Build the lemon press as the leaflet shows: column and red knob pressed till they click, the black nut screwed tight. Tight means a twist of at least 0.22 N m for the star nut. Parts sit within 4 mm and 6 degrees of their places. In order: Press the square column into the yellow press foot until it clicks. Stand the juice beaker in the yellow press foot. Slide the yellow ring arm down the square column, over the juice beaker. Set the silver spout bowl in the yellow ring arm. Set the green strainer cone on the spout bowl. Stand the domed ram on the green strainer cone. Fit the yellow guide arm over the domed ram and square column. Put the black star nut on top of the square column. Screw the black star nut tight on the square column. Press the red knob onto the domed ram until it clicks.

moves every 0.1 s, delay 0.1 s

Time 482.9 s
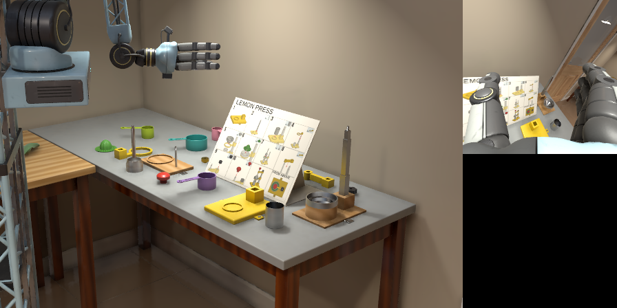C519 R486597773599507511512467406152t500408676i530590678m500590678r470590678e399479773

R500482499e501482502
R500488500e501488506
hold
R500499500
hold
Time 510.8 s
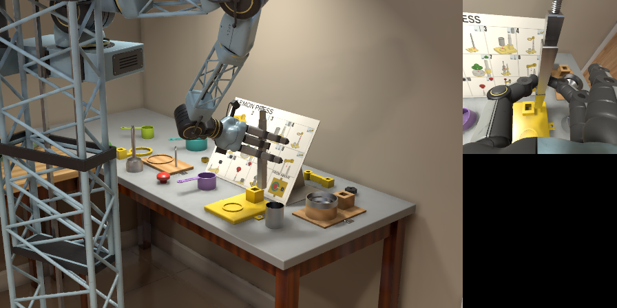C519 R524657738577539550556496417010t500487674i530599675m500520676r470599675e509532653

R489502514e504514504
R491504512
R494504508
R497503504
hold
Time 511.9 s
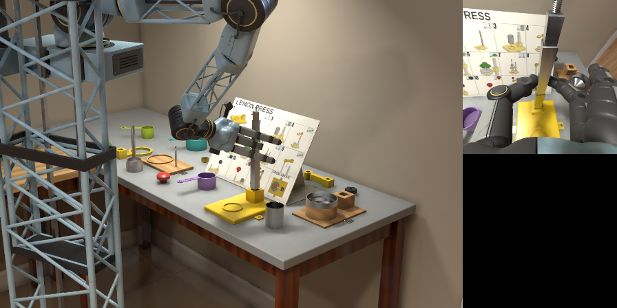C519 R520660744577539550556496417010t500487674i530599675m500520676r470599675e511541655

R500502500
R500502500
R499502500
R499503500
R499503500
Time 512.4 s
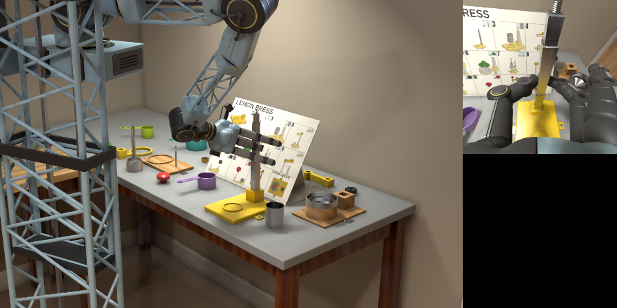C519 R520661744577539550556496417010t500487674i530599675m500520676r470599675e511542656

R500504500
R500505500
R500505500
R500505500
R500505500
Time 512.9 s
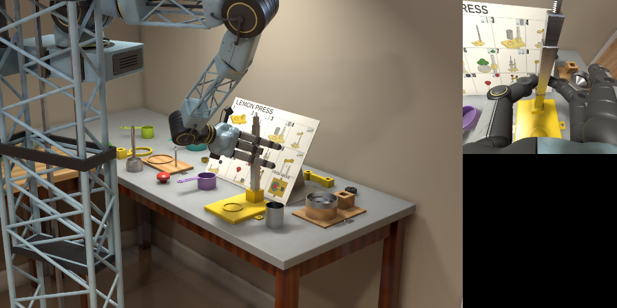C519 R520664744577539550556496417010t500487674i530599675m500520676r470599675e511545656

R499505500
R499505500
R499506500t500536478i500500499m500445461r500500499
R500506500
R500505499
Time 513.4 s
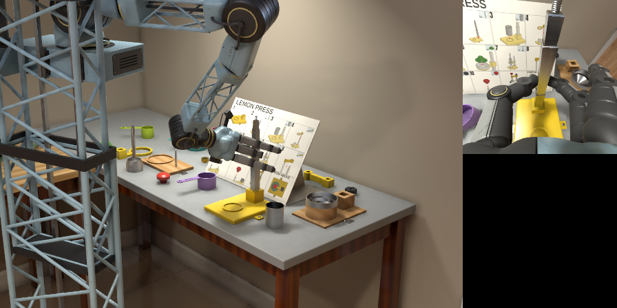C519 R520667744577539550556496417010t500487674i530599675m500520676r470599675e512548656

R500504499i500496501r500496501
R500504500
R500503500
R499502500
R499502500
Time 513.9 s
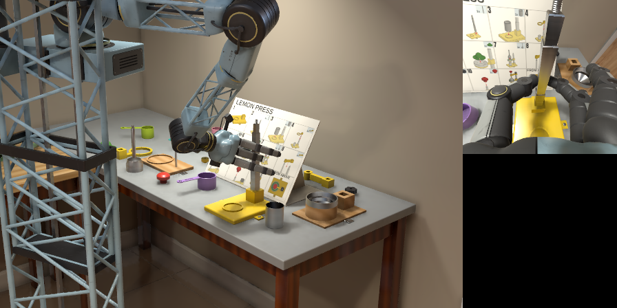C519 R520670744577539550556496417010t500486674i530595676m500520676r470595676e512550656

R500502500
R500503500
R500499500
hold
hold
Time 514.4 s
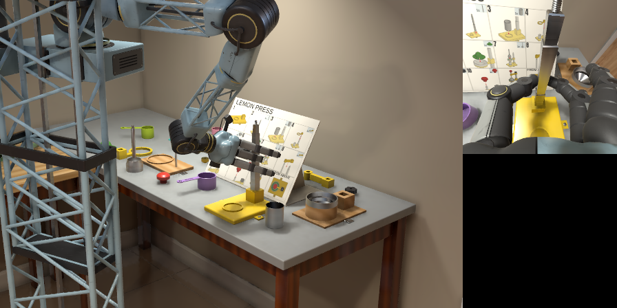C519 R520670744577539550556496417010t500486674i530595676m500520676r470595676e512551656

hold
hold
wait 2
R499502500
R499505500
R500507499
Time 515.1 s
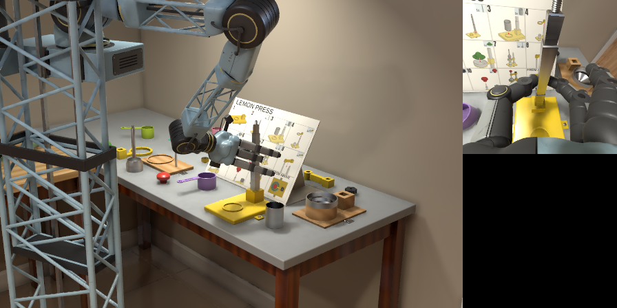C519 R520670745578538550556496417010t500487674i530595676m500520676r470595676e512551656

R500508499
hold
hold
R500507500
R500508500
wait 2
R500505499
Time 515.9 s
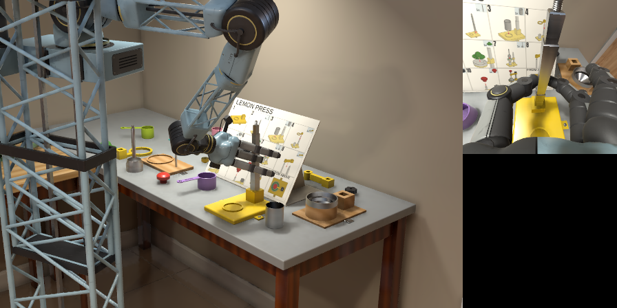C519 R520671744578538550555496417010t500487674i530595676m500520676r470595676e512552656

R500502499
R500500500
R500499500
R500499500
hold
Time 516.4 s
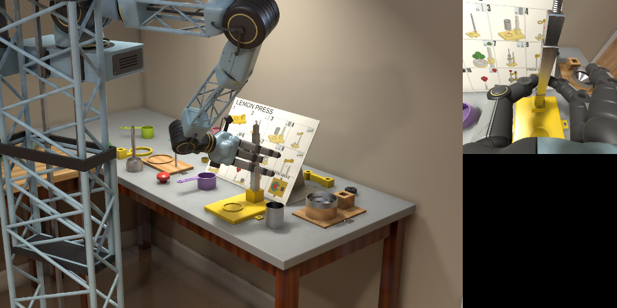C519 R520670744577539550556496417010t500487674i530595676m500520676r470595676e512551656

hold
R500500500t500520490m500468485
Rt500501500m500499500
Rt500499500m500500501
R500501500
Rt500500499m500499499
Rt500499499i500502499m500500499r500502499
Rt500494500i500504498m500504499r500504498
R500500500t500485501i500516492m500510500r500516492
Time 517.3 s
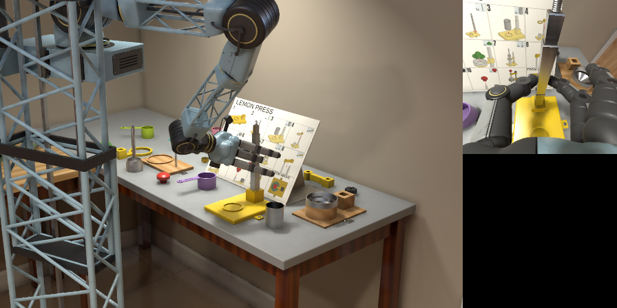C519 R520671744577539550556496417016t500484674i530595675m500523677r470595675e512551656

Rt500483501i500520489m500511500r500520489
Rt500488501i500516490m500506501r500516490
R499500500t500495501i500514490m500501501r500514490
R494498496i500511492m500498501r500511492
R489496492t500495500m500502500
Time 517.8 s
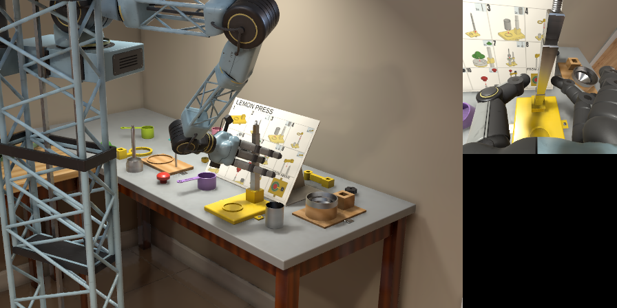C519 R520670744577539550556496417041t500468676i530618662m500532678r470618662e512551656

R486496488500501501500t500492500i500504496m500506500r500504496
R486498484t500489500i500502498m500510500r500502498
R488501476498502503500t500488500m500512500
R492504468497502504500t500487500m500512500
R498508463496503506500t500489500m500510500
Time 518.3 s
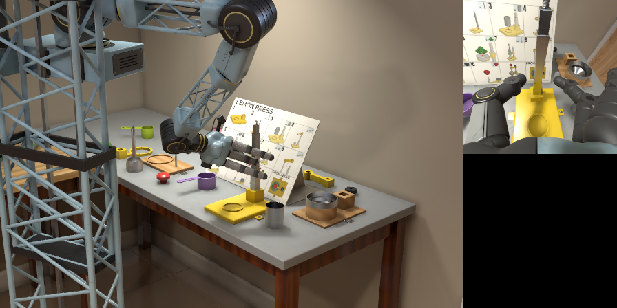C519 R513669737577541548554497416057t500459676i530624657m500540678r470624657e509550651

R504511460496504508500
R511514459495504509500
R517516459495504509500
R521518462495504508500
R522518467496504507500
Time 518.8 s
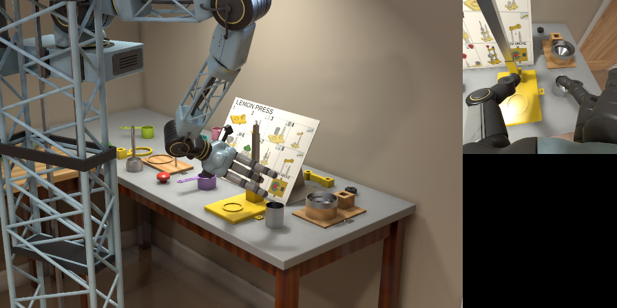C519 R516676715574555540549497413077t500449676i530625657m500549678r470625657e505538645

R520517474497504506500
R517516480497503505500
R513514488
R509511495498501502500
R504506499
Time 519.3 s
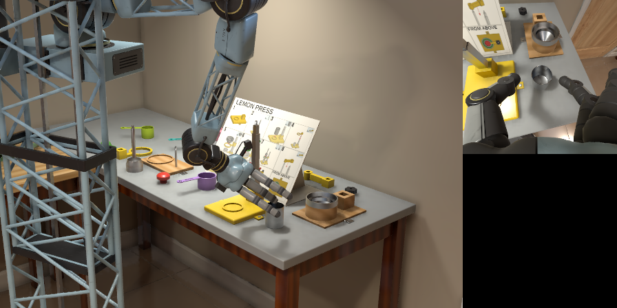C519 R526686702570563533545498411077t500449676i530625657m500549678r470625657e505534645

hold
hold
hold
hold
R503507501
R507514503
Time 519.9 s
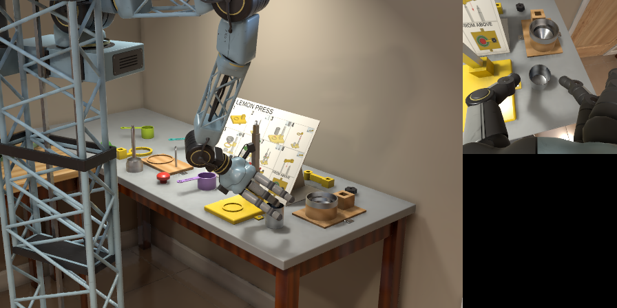C519 R527687702569564532544497410077t500449676i530625657m500549678r470625657e505534646

R511521505
R513523506t500502500m500498500
R511521505t500505500m500495500
R508515504
R504508502t500505500m500495500
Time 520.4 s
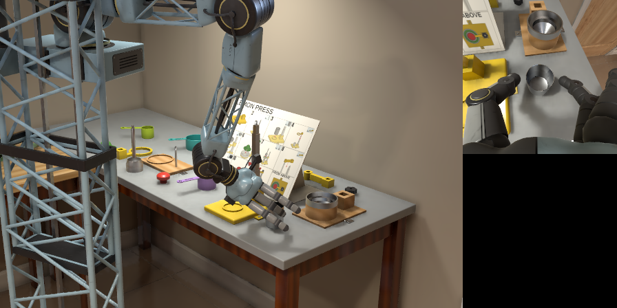C519 R533698704569564533544497410073t500451676i530625657m500547678r470625657e508545649

Rt500501500m500499500
Rt500504499i500498502m500493499r500498502
Rt500501500i500500501m500499500r500500501
Rt500504500m500496500
Rt500507501m500495501
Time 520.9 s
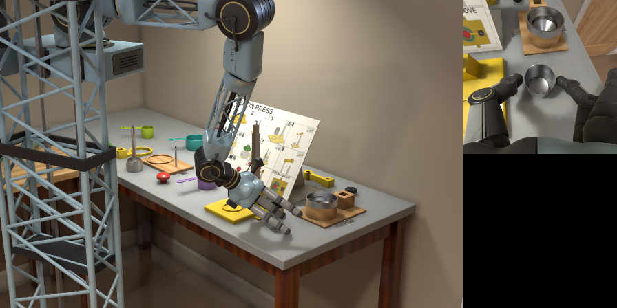C519 R533699704569564532544497410064t500455675i530625657m500542678r470625657e508546649

Rt500510500m500491500
Rt500512500m500489500
Rt500501500i500501499m500498500r500501499
Rt500504499i500499500m500491498r500499500
Rt500509497i500496504m500482495r500496504
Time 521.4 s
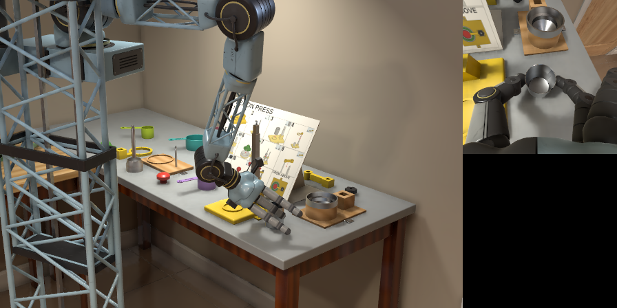C519 R533699704569564532544497410052t500462676i530623658m500537679r470623658e508546649

Rt500514496i500492506m500477493r500492506
Ri500492506r500492506
Rt500515497i500492506m500477494r500492506
Ri500492505r500492505
Ri500492505r500492505
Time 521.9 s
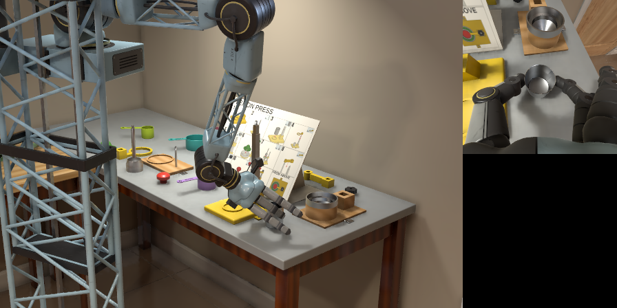C519 R533699704569564532544497410049t500462675i530613666m500535678r470613666e508546649

R500499500i500493505r500493505
R499493500i500492505r500492505
R498486501
R493480505500499500500i500500499r500500499
R486478511500497500500i500500499r500500499
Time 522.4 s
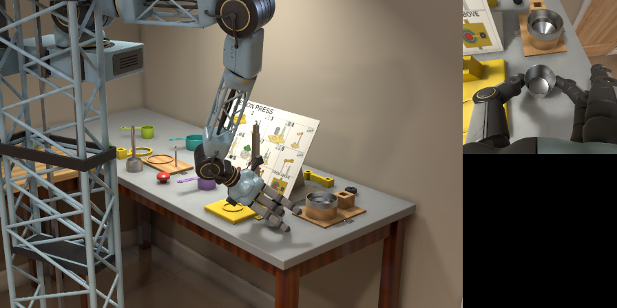C519 R533695705569564532544497410049t500462676i530601674m500535678r470601674e508541649

R478477517500496500500i500499500r500499500
R471478522500495500500i500495503r500495503
R466482525500494500500i500494503r500494503
R464488527500493500500
R465497526500494500500
